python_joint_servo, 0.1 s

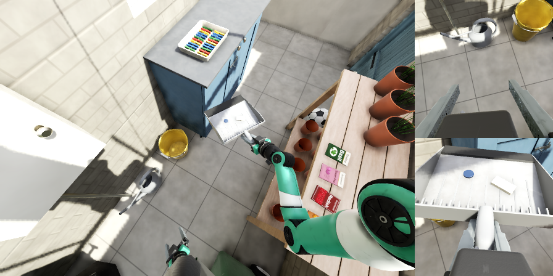R joints 51 -22 111 29 -48 -40, 265 -388 886, 69 -29 -66, -38 -93 1, 22. L joints 0 -24 97 0 -44 0, 238 200 773, 48 0 -88, 0 -100 0, 80. Torso joints 381. Base. Camera 235 -43 1592, 23 -28 -93, -77 -64 0
right.servo_j([0.888, -0.380, 1.936, 0.503, -0.836, -0.706])
right.gripper.move(0.022)
left.servo_j([0.000, -0.423, 1.699, 0.000, -0.776, 0.000])
left.gripper.move(0.080)
torso.move(0.381)
base.move(0.000, 0.000, 0.000)

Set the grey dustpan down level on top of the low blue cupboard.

right.servo_j([0.939, -0.269, 1.885, 0.470, -0.868, -0.643])
right.gripper.move(0.000)
left.servo_j([-0.007, -0.421, 1.697, -0.004, -0.776, 0.009])
